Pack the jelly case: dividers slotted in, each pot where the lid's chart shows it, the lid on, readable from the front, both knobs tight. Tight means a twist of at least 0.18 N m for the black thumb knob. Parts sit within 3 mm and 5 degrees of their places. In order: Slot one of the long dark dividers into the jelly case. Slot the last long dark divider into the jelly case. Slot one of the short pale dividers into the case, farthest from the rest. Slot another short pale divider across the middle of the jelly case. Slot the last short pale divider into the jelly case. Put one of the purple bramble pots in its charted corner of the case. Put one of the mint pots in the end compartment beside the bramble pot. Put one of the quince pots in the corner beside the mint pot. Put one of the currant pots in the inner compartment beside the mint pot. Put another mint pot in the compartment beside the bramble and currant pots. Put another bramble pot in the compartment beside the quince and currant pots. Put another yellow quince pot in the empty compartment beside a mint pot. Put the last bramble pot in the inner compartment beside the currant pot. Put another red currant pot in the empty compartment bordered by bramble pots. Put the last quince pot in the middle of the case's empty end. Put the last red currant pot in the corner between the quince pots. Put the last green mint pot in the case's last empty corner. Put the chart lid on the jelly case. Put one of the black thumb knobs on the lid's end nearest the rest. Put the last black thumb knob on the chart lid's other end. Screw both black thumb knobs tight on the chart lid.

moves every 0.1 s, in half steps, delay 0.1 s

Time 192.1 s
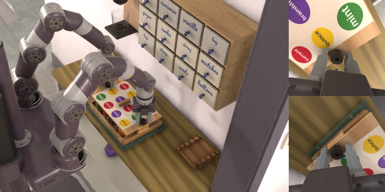C544 R515816538500600500403500474036e471714505 L472816594500600499400500501036e424712575

R499498498500390500500 L498498499500390500500
R498498499500392500500 L499498498498392499500
R498498499500392500500 L499498498498392499500
R500498500500390500500 L498498499499390502500
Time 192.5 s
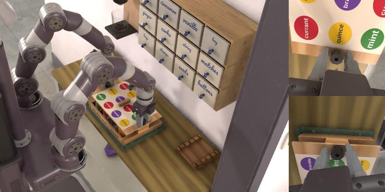C544 R515816538501600500445500417036e471714505 L472816594500600500424500435036e424712575

R500498500500390500500 L498500499499390502500
R498498499500392500500 L498500499498392499500
R498498499500392500500 L498498499498392499500
R498498499500390500500 L498498499500390500500
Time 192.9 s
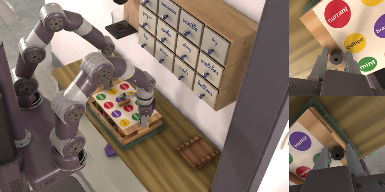C544 R515816538501600500524500403036e471714505 L472816594500600499497499400036e424712575

R498500499500392500500 L498498499500392500500
R498500499500392500500 L498498499500392500500
R498498499500390500500 L498498499500390500500
R498498499500390500500 L500498500498390499500
